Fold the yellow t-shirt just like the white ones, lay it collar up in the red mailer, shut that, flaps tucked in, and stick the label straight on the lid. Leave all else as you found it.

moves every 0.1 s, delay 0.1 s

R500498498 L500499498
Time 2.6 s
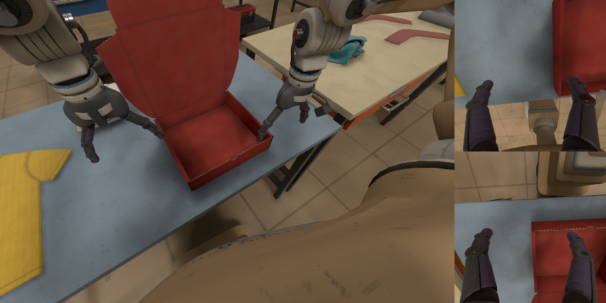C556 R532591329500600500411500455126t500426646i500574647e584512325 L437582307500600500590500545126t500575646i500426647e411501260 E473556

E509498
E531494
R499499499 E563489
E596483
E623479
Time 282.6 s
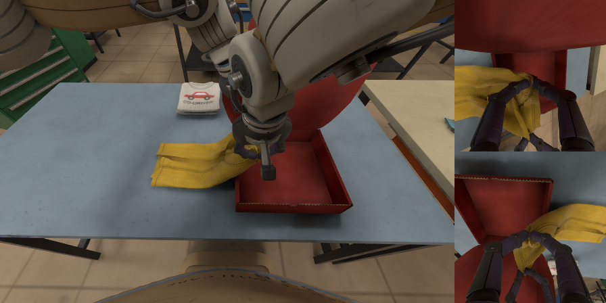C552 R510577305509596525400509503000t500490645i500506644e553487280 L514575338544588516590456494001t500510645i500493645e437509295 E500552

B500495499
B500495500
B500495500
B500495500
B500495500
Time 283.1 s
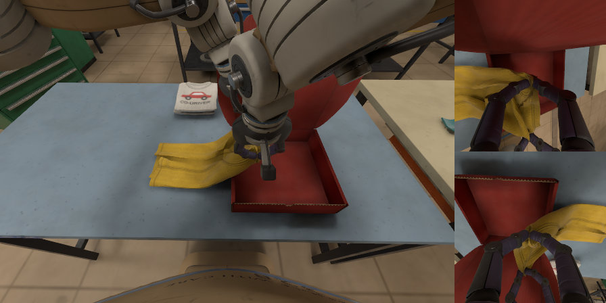C552 R510577305509596525400509503000t500490645i500506644e552487280 L514575338544588516590456494001t500510645i500493645e436509295 E500552

B500495500
B500494499
B500494499
B500495500
B500495500
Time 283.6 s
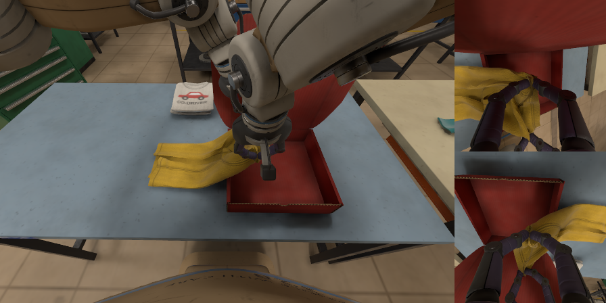C552 R510577305509596525400509503000t500490645i500506644e552487280 L514575338544588516590456494001t500510645i500493645e436509295 E500552

B500495500
B500495500
B500494499
B500494499
B500495500
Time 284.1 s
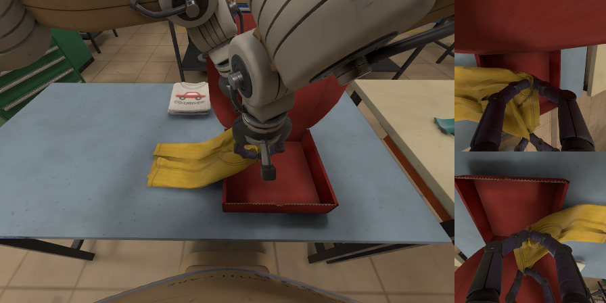C552 R510577305509596525400509503000t500490645i500506644e553487280 L514575338544588516590456494001t500510645i500493645e436509295 E500552

B500496500
B499496500
B499496500
B500496500
B500496500
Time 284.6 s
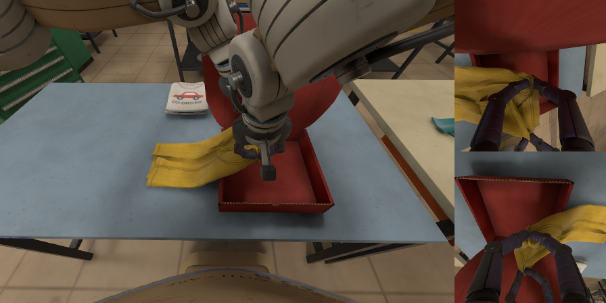C552 R510577305509596526400509503000t500490645i500506644e552487280 L514575338544588516590456494001t500510645i500493645e436509296 E500552

B500496500
B500497499
B500498499
B500498500
B500498500
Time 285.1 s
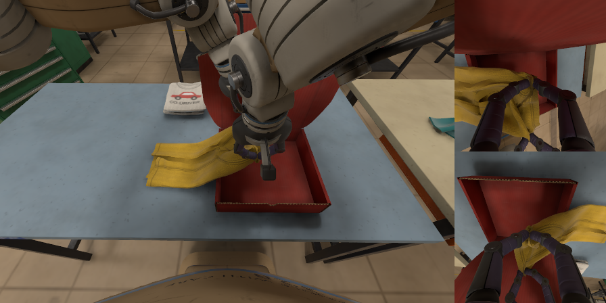C552 R510577305509596525400509503000t500490645i500506644e553487280 L514575338544588516590456494001t500510645i500493645e437509295 E500552

B500498500
hold
B500499500
hold
B500499500
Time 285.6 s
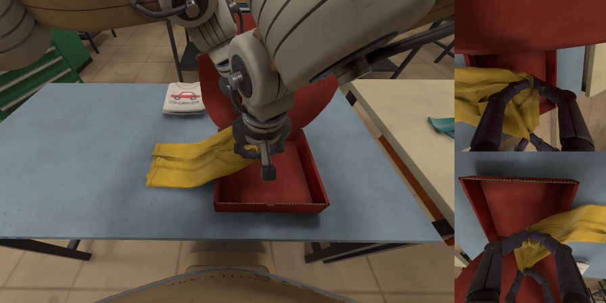C552 R510577305509596525400509503000t500490645i500506644e553487280 L514575338544588516590456494001t500510645i500493645e436509295 E500552

B500493500
B500480499
B499466498
B499458498
B500457498
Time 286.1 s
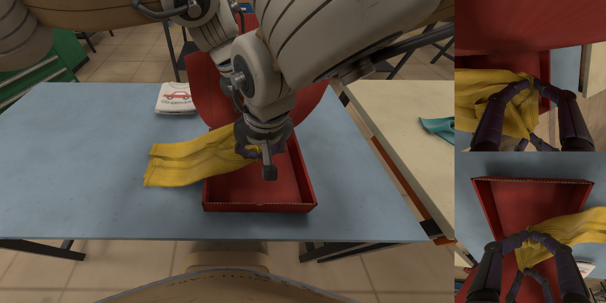C552 R511577305509596526400509503000t500490645i500506644e551487280 L514575338544588516590456494001t500510645i500493645e435509295 E500552

B500464498
B499477498
hold
hold
hold
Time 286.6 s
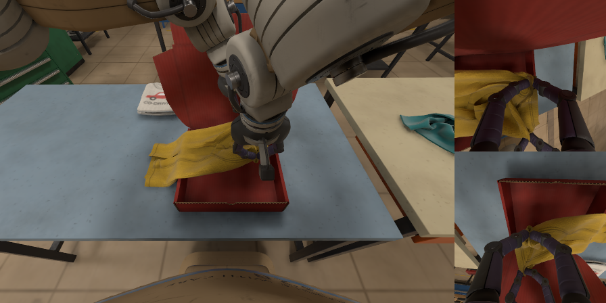C552 R510577305510596526400509503000t500490645i500506644e552487280 L513574338544588516590456494001t500510645i500493645e436509296 E500552

hold
hold
hold
hold
hold
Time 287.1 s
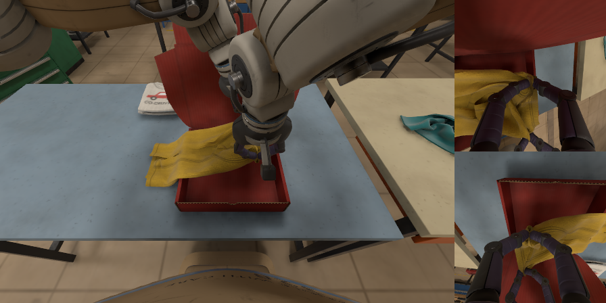C552 R510577305509596525400509503000t500490645i500506644e553487280 L514575338544588516590456494001t500510645i500493645e437509295 E500552

hold
hold
R503498499500500499500 L502498499500500499500
R505498499 L505498499500500498500
R506498499500500498500 L506498499500500498500
R507498499500500497500 L507498499500500497500
